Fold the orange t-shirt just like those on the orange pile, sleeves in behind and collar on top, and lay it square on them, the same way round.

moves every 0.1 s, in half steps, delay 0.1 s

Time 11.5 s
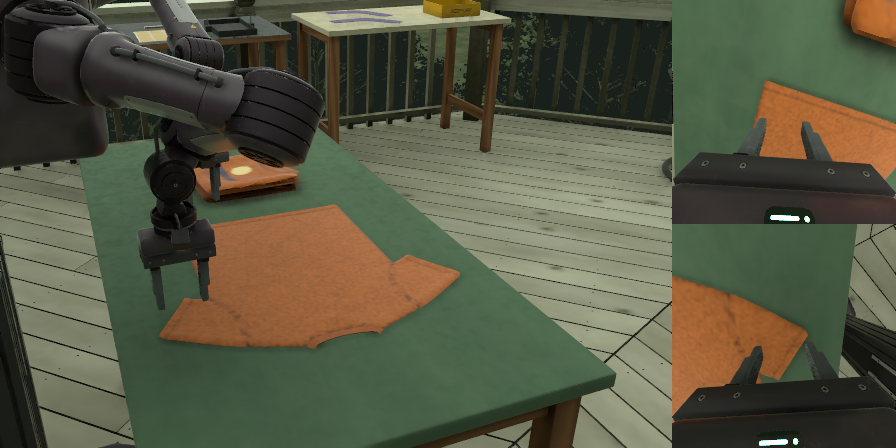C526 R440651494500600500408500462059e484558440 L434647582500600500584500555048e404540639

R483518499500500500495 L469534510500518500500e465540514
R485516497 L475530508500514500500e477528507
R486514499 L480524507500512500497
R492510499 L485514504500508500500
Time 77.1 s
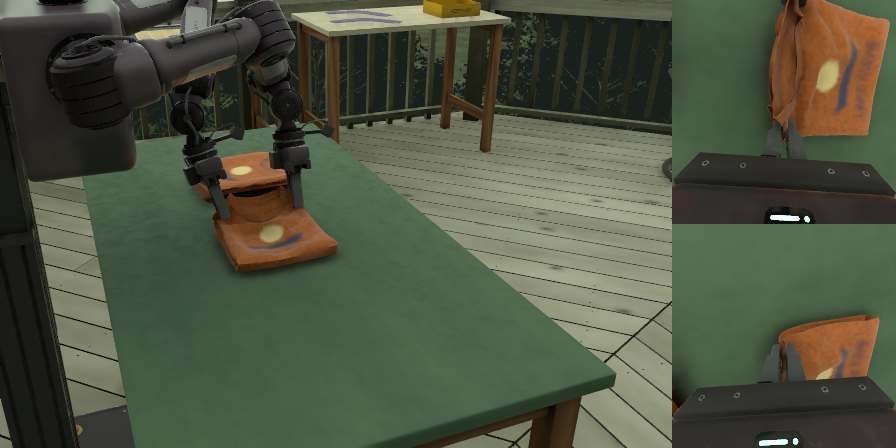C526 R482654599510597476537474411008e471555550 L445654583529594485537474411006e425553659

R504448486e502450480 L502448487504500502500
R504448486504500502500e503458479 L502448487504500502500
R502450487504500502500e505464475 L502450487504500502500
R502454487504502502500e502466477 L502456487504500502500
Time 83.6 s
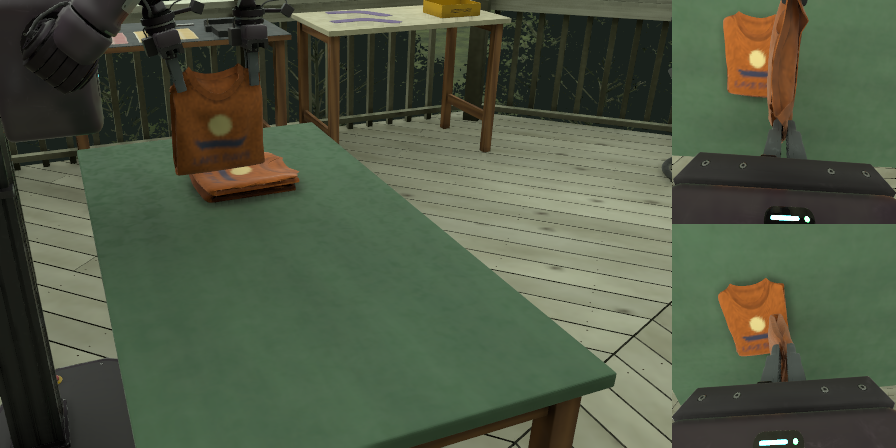C526 R458599638502600495539494408008e437513568 L421598622521598503539494408006e384510688

hold
hold
hold
hold
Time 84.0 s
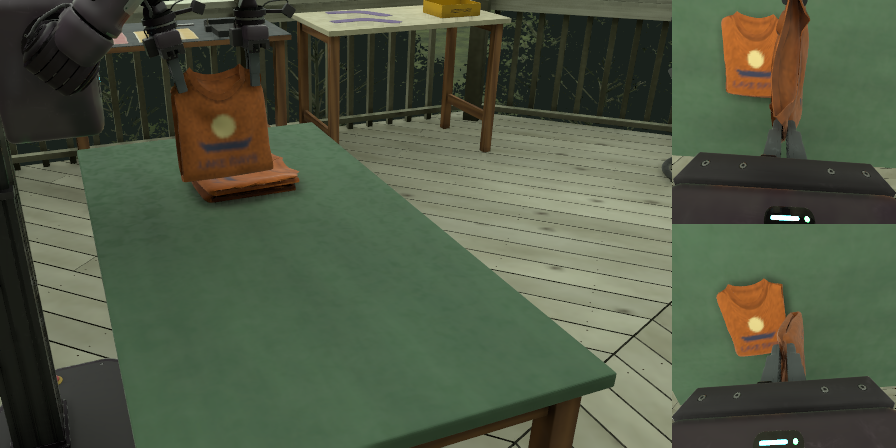C526 R458599637502600495539495408008e437513568 L421598622521598503539494408006e384510688

hold
hold
hold
hold
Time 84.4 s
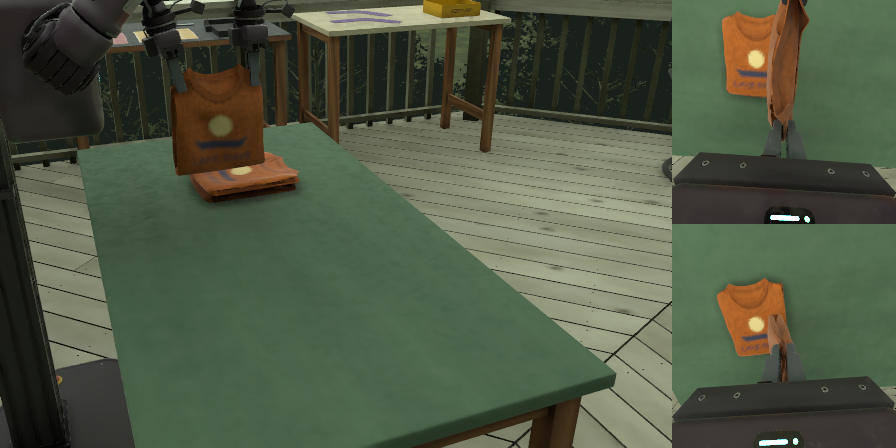C526 R458599637502600495539495408008e437513568 L421598622521598503539494408006e383510688

hold
hold
hold
hold
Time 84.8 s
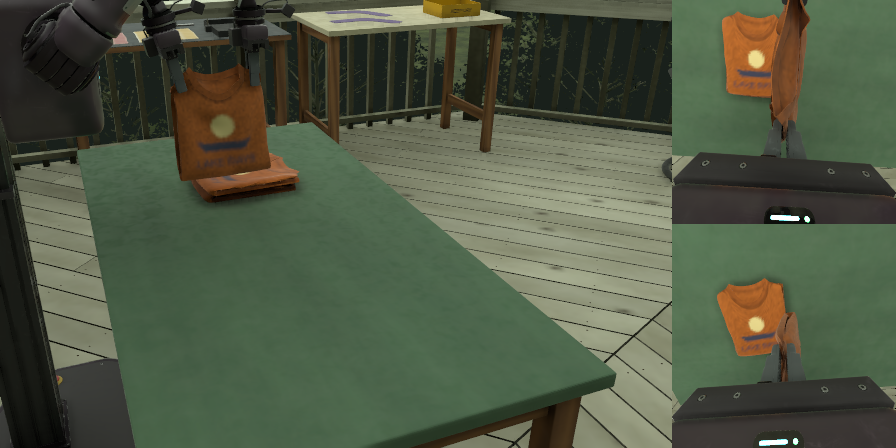C526 R458599637502600495539494408008e437513568 L421598622521598503539494408006e383510688

hold
hold
hold
hold
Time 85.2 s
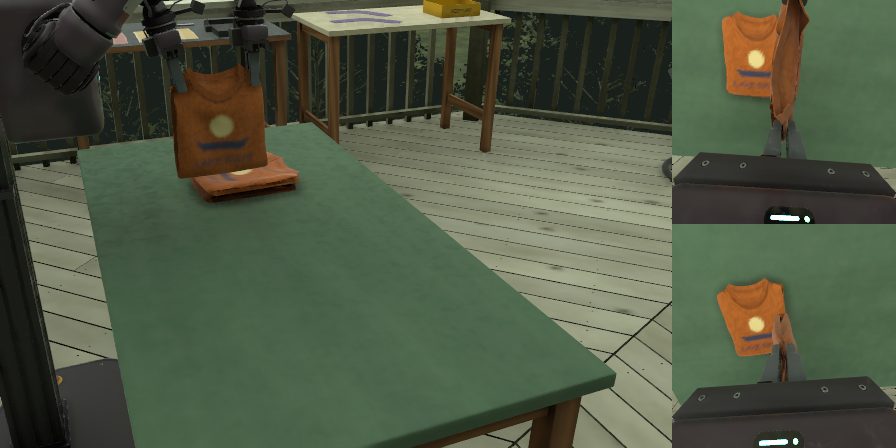C526 R458599637502600495539495408008e437513568 L421598622521598503539494408006e383510688

hold
hold
hold
hold
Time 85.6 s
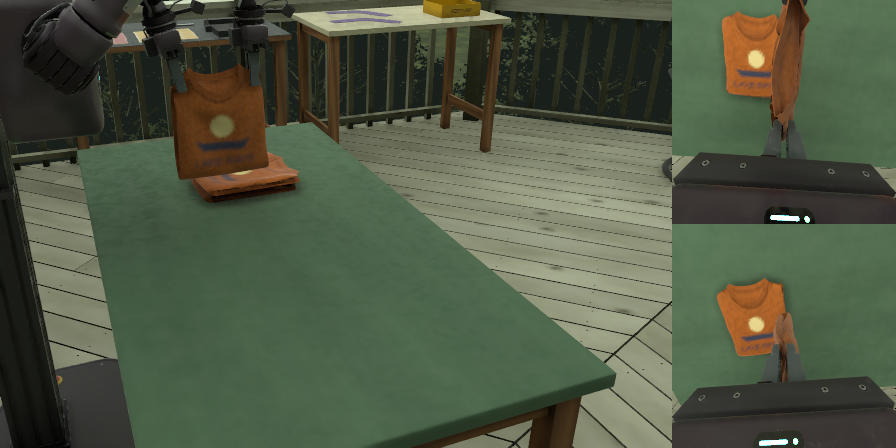C526 R458599637502600495539495408008e437513568 L421598622521598503539494408006e383510688

hold
hold
hold
hold
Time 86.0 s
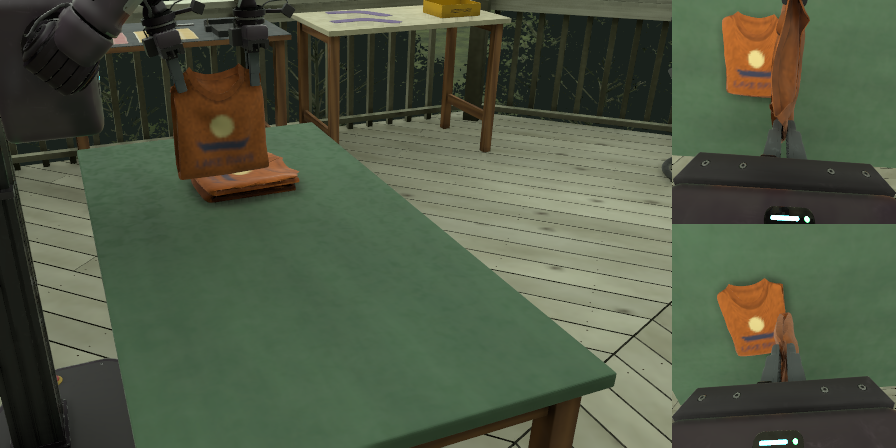C526 R458599637502600495539495408008e437513568 L421598622521598503539494408006e383510688

hold
R497498497500502500500 L496500501500502500500
R497500497500506500500 L494500502501504502500
R497500497502508499500 L494500505501508502500
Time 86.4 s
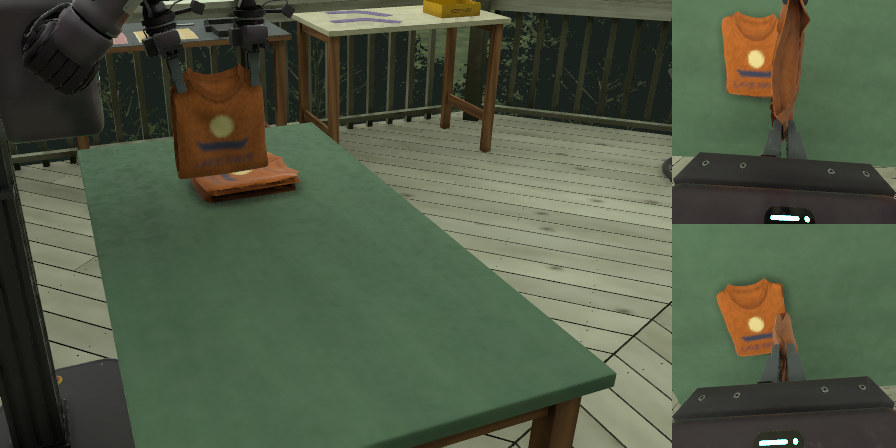C526 R458599637502600495537494407008e438513568 L421598622521598503537495407006e383510688

R499500496502510499500 L494500508502510499500
R498498494501512502500 L492500512502512499500
R496498493501516502500 L489500515500514500500
R496500493500518500500e497498500 L489500517500518500500
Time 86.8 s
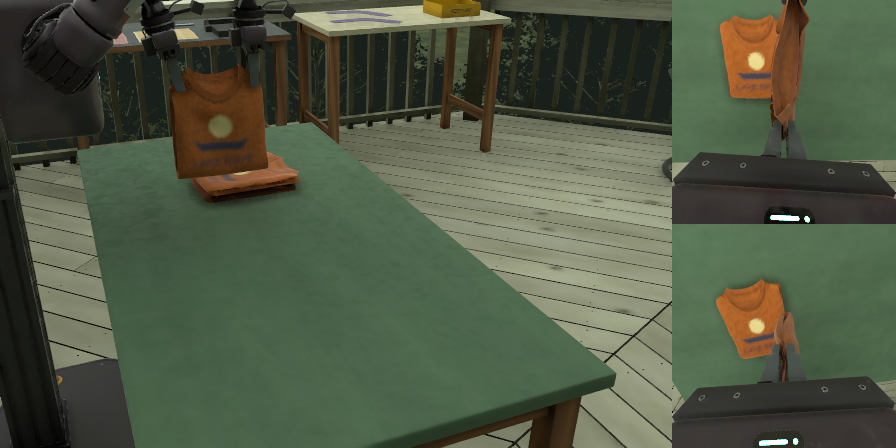C526 R458599636501600496528495404008e439514567 L419599625521598501528495404006e381511692

R494502492500520500500e491492502 L488500520500520500500
R492500491500522500500e496496498 L487500522500522500500
R492498491500524500500 L487500522500524500500
R492500488500526500500 L487500524500526500500
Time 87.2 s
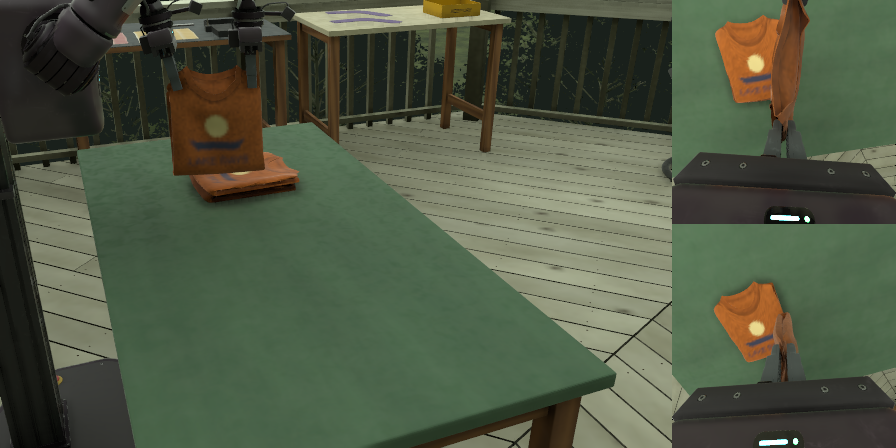C526 R457599635501600495514495401008e438513566 L417599629521598498514495401006e377512697

R491502486500528500500 L488500526500528500500
R487502488500530500500 L489502527500530500500
R484500487500530500500e501498492 L488502529500530500500
R483500486500530500500e495490491 L488500529500530500500
